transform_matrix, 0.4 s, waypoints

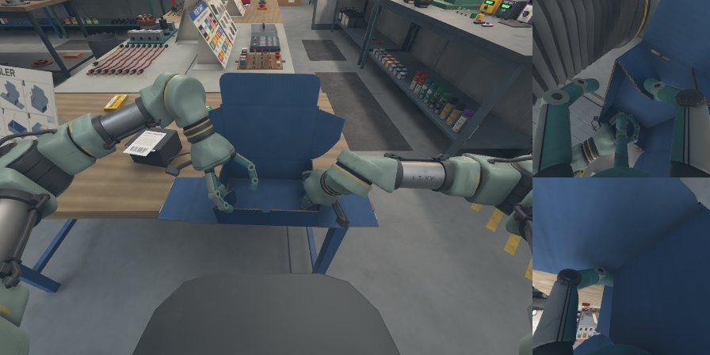R 505 -121 7, 50 16 -85, 2 98 20, 0, tips 0 -11 130, 3 4 132, -7 4 132. L 431 74 91, -32 -38 -87, 55 67 -50, 73, tips 0 45 147, 38 -22 147, -38 -22 146. Base. Head 0 46. Camera 104 0 491, 69 0 -72, 0 -100 0
right matrix: -0.868 0.017 0.497 0.505 0.112 0.980 0.163 -0.121 -0.484 0.197 -0.853 0.007; gripper: 0.000; thumb: 0.000 -0.011 0.130; index: 0.003 0.004 0.132; middle: -0.007 0.004 0.132
left matrix: -0.769 0.551 -0.323 0.431 0.639 0.667 -0.384 0.074 0.004 -0.501 -0.865 0.091; gripper: 0.073; thumb: 0.000 0.045 0.147; index: 0.038 -0.022 0.147; middle: -0.038 -0.022 0.146
base: 0.000 0.000 0.000
head: 0.001 0.803

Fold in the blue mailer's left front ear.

right matrix: -0.856 0.019 0.517 0.505 0.115 0.981 0.154 -0.120 -0.505 0.192 -0.842 -0.005; gripper: 0.005; thumb: 0.000 0.002 0.122; index: -0.013 -0.008 0.114; middle: 0.012 -0.007 0.115
left matrix: -0.489 0.755 -0.436 0.388 0.872 0.425 -0.242 0.048 0.002 -0.498 -0.867 0.089; gripper: 0.072; thumb: 0.000 0.044 0.147; middle: -0.039 -0.022 0.146
